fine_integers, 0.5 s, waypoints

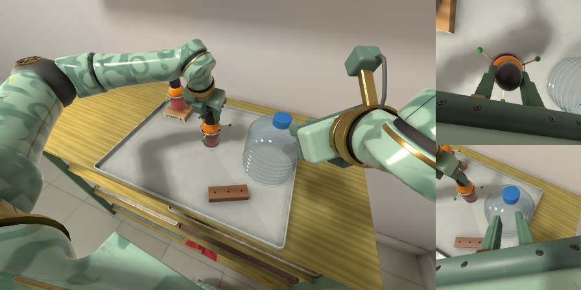R 444 -1 262, 69 38 -62, 62 -75 24, 24. L 539 256 128, 31 2 -95, 2 -100 -1, 39. Base. Head 26 48. Camera 146 35 491, 60 30 -74, 44 -90 0
44386,-133,26206,-25330,-10796,-13274,2388,53907,25591,12835,-30852,-209,-4966,3916,0,0,0,4565,8346

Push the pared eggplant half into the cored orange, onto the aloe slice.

44339,-161,26250,-25310,-10763,-13346,2388,53884,25575,13056,-30908,-244,-5059,3558,40,7,-6,4562,8345
